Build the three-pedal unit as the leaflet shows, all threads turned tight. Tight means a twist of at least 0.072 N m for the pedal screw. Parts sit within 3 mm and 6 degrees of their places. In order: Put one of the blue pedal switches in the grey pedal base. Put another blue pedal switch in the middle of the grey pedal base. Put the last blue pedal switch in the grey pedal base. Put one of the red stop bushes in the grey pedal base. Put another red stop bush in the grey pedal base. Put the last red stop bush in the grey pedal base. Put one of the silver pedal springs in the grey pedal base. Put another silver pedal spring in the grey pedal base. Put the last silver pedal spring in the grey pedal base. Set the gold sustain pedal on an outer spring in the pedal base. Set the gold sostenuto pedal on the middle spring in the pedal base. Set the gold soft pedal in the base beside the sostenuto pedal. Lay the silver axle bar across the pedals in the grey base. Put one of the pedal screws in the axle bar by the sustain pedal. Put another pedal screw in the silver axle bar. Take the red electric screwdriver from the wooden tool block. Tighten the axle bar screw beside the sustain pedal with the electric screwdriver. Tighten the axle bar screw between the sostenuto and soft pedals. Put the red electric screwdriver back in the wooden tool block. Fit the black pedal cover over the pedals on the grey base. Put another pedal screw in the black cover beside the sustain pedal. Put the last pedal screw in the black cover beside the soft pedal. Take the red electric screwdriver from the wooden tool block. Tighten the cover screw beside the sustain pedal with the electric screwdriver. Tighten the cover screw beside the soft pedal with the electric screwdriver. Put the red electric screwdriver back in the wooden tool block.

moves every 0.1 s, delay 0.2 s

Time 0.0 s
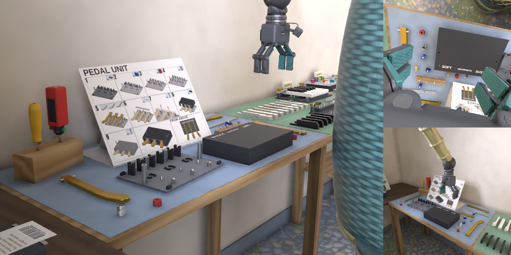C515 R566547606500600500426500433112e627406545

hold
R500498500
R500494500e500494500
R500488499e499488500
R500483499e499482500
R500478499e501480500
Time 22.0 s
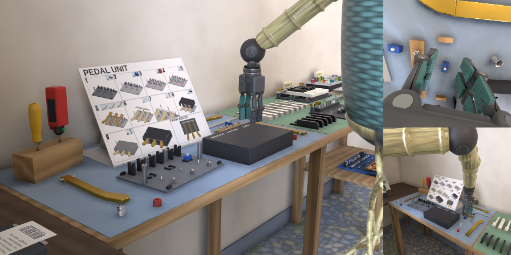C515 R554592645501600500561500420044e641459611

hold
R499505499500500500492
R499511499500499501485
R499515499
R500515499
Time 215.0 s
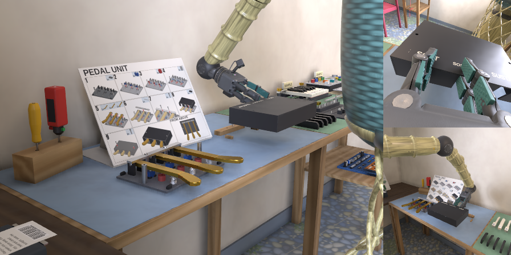C515 R557570626571538441436501423047e572464597

R495475494506516506500
R494477492507517506500e533465507
R495479490507518506500e535466506
R496483486507518505500e532468504
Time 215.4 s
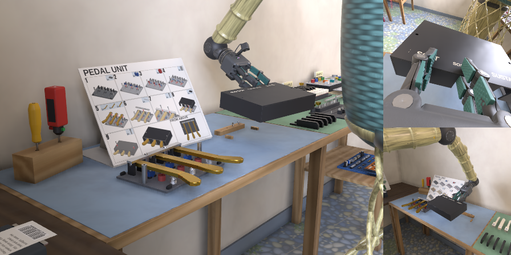C515 R556560624558547433424502435047e581448599

R496486483506518503500
R496491479506518501500
R497495475505519499500
R497497473505520499500
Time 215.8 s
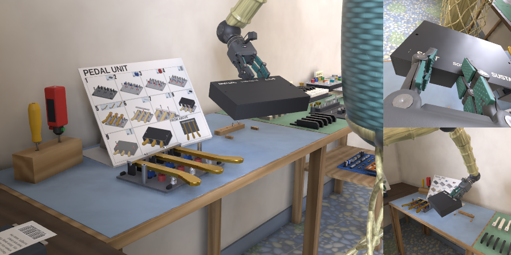C515 R554552617532560427408502461047e595433601

R497498472505519499500
R498499472505519499500
R498499471506519499500
R498499472506519499500
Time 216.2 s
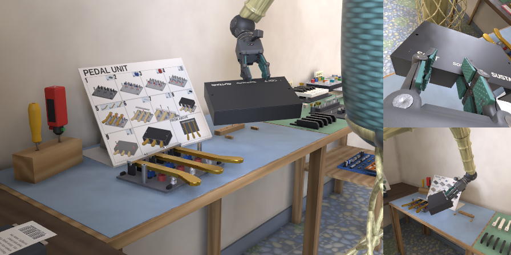C515 R553552606511567426401506490047e605422599

R498498472505519499500
R498498472505519499500e524481494
R497499473505519500500e523482493
R496499474505518500500e517483492
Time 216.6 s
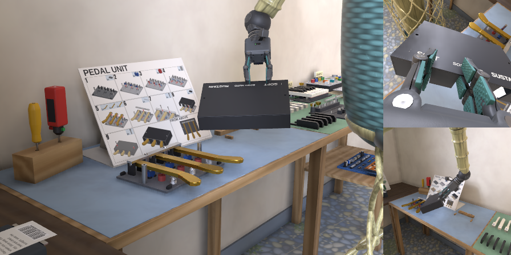C515 R552552595494573432402507517047e614412596

R494499475505518499500e514483492
R492499476505518499500e511485493
R491499477505519499500
R490498478505519499500
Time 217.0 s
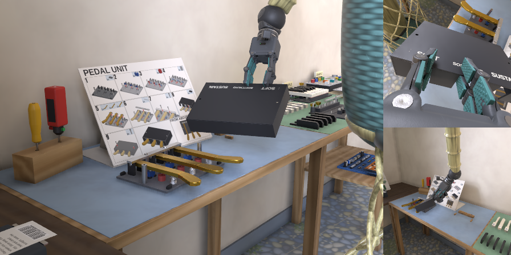C515 R550552583474580445413505549047e621403593

R489498480505518500500
R487499480502518503500
R485498481500518506500
R484499483499518508500
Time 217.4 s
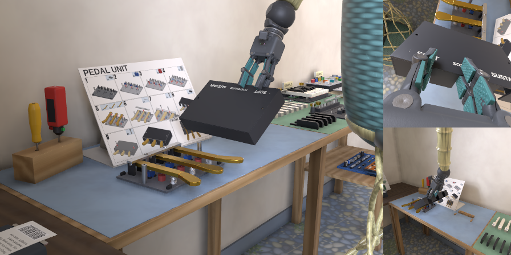C515 R545552573461584462431501572047e623398589

R482499484498518509500
R480499484498518508500
R479498485498518508500
R478498486499518509500
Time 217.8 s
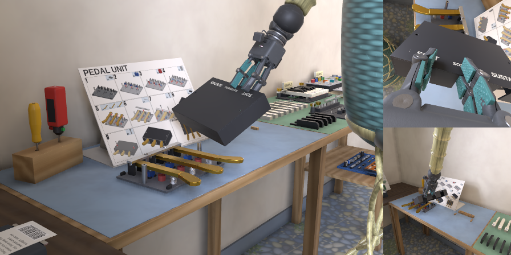C515 R537552566444579475454495589047e638408596

R478498488499518509500e531567519
R478498490498517508500e512555514
R475499490498517508500e495544512
R473499488499518509500e477535510
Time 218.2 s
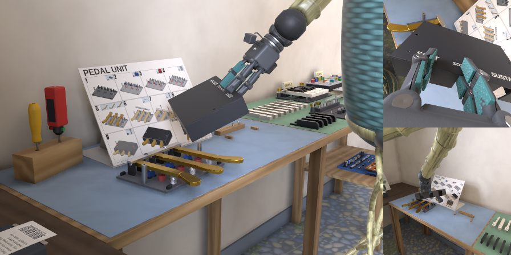C515 R528552560431572492482493598047e651433605

R473498488500519509500e466530509
R474498488499518509500e462530507
R474499488499518509500
R473499488499518508500
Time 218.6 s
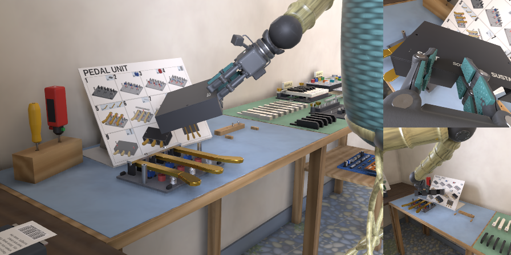C515 R517552556425564513512494599047e642447609

R473500488499518508500
R475502487500517508500
R478504487501517508500
R483510487503516508500
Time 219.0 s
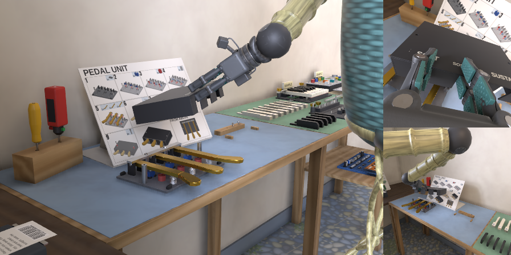C515 R506552551425556534540498592047e621458611

R488516488504513507500
R493518491503508505500
R498515496
R500509499
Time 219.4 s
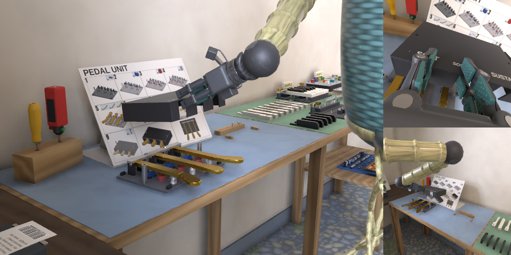C515 R500557546429548552559500581047e599472607

hold
hold
hold
R500499500502500501500
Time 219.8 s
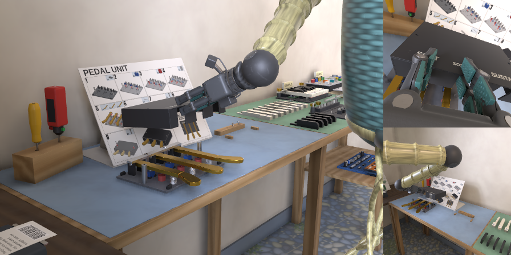C515 R500560546429547553560500580047e595477606

hold
R500501495
R499503488500500501500
R498509477499500501500
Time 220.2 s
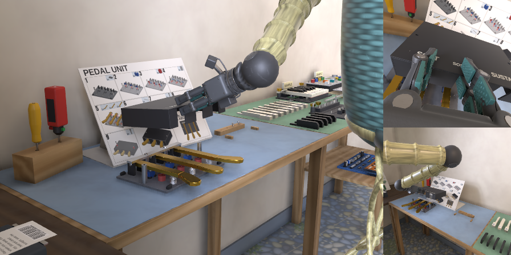C515 R500560546429546553560500580047e595477606

R497514467499500500500
R497516462498500500500
R497516463
R498516472499499501500
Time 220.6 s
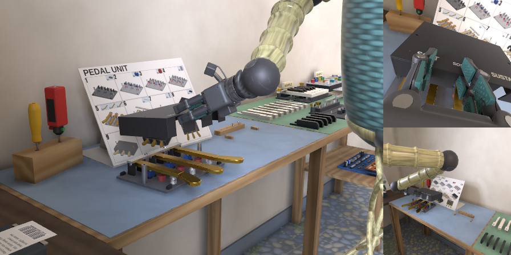C515 R499565535429547553560502580047e587483603

R499516482499499501500
R500515491
R500512496
R500506499
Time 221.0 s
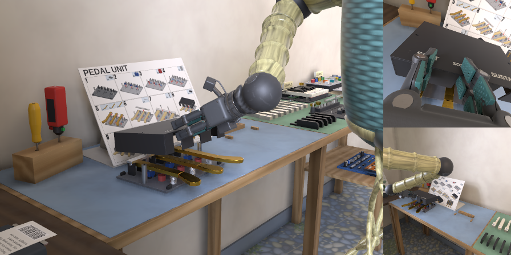C515 R498571524429548551560504580047e577493597

R500501500
hold
hold
R500500499
R500503499
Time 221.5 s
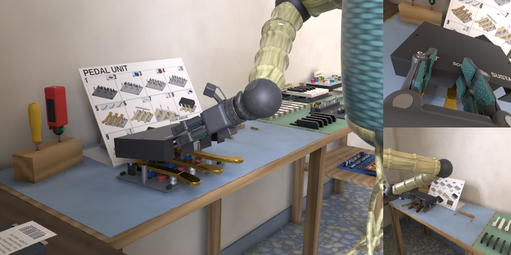C515 R498575524428548551560504580047e577496597

R500505500
R500505500
R500504499
R499503497
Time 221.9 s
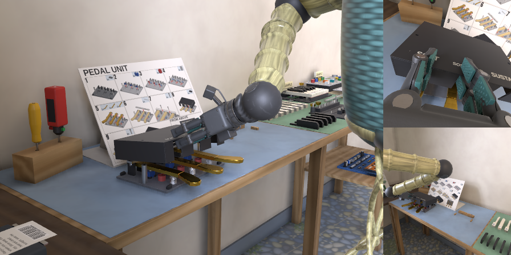C515 R498576524428548551559504580047e577497596

R498501497
R498500497
R499500498
R499500497
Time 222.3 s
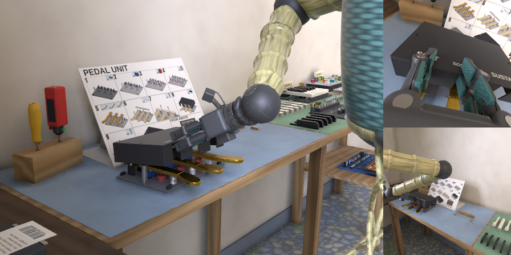C515 R497578523428548551560504580047e576498596

R499499497
R500499500
hold
hold
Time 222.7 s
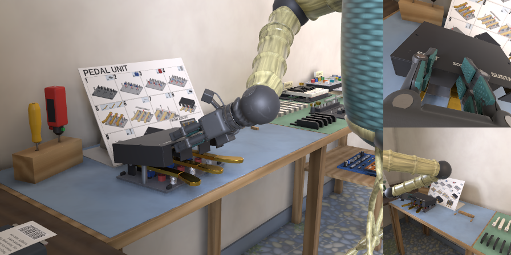C515 R497578522429548551560503580047e575499595

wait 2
R500499499
hold
R500500499
R499501498501500500500
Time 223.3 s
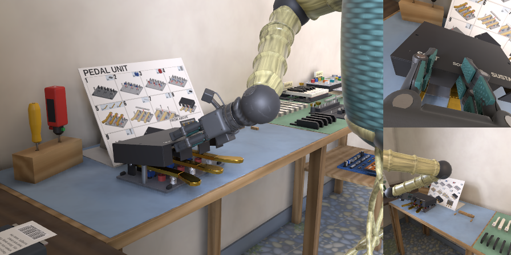C515 R497578523429548551560504580047e575498595

R499503498502500499500
R499504498
R500505499502500500500
R500505499
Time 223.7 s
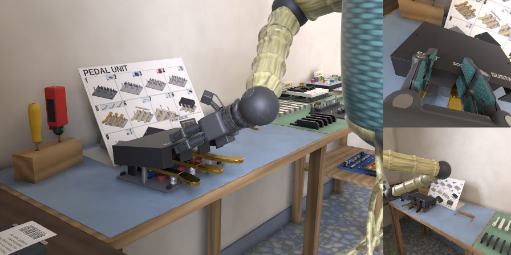C515 R497579522429549552560502580047e574499595

R500505499502499500500
R501505499
R501505499501500501500
R501505499
